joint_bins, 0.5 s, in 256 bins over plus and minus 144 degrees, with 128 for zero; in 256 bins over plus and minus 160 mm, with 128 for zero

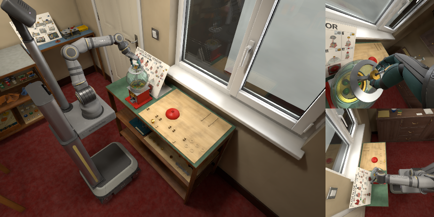R joints 91 -28 88 100 -7 66 71, 459 -1 1139, 1 0 -100, 36 -93 0, 33, tips 13 17 104, 20 63 105, 6 62 105. Torso joints 588. Base. Camera -182 -959 1920, 47 49 -74, 73 -69 0

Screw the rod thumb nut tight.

89 137 83 136 153 112 56 105 128 128 128 128 128 128 128 128 128 127 128 128 128
